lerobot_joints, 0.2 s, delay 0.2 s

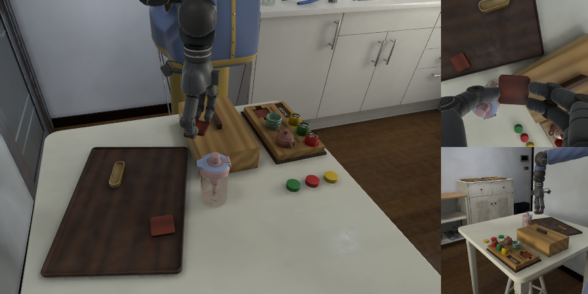R joints 128 40 -124 107 -74 23 7, 748 -273 172, 1 0 -100, -82 57 -1, 45, tips 0 -36 160, 15 31 160, -15 31 160. Torso joints 502. Camera 1389 -462 636, -73 29 -62, 34 94 3
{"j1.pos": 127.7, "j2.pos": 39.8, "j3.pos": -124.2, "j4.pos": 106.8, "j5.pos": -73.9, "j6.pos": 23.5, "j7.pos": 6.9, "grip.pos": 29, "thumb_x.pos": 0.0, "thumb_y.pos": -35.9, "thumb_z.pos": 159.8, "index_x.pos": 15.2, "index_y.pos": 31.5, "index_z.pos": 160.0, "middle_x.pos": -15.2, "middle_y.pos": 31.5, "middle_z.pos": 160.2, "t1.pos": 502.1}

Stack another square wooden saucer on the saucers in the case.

{"j1.pos": 125.6, "j2.pos": 37.1, "j3.pos": -118.5, "j4.pos": 115.3, "j5.pos": -72.6, "j6.pos": 22.0, "j7.pos": 36.9, "grip.pos": 20, "thumb_x.pos": 0.0, "thumb_y.pos": -30.8, "thumb_z.pos": 158.1, "index_x.pos": 15.2, "index_y.pos": 28.4, "index_z.pos": 158.8, "middle_x.pos": -15.2, "middle_y.pos": 28.1, "middle_z.pos": 159.2, "t1.pos": 502.0}
